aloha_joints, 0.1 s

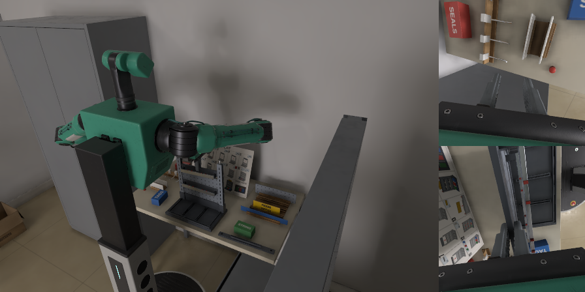R joints 78 28 -105 120 68 -78 6, 412 -62 274, 2 -1 -100, -100 0 -2, 8. L joints 10 64 -44 121 34 -64 -38, 447 350 185, 35 -1 -94, -94 2 -35, 36. Torso joints 871. Base. Camera -706 -856 1149, 76 44 -48, 49 -87 -4
[0.175, 1.123, -0.773, 2.109, 0.596, -1.125, -0.667, 0.33, 1.357, 0.493, -1.838, 2.100, 1.194, -1.366, 0.108, 0.07, 0.871, 0.000, 0.000, 0.000]

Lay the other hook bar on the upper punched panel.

[0.176, 1.122, -0.773, 2.107, 0.596, -1.125, -0.668, 0.33, 1.339, 0.495, -1.840, 2.091, 1.174, -1.359, 0.102, 0.00, 0.871, 0.000, 0.000, 0.000]
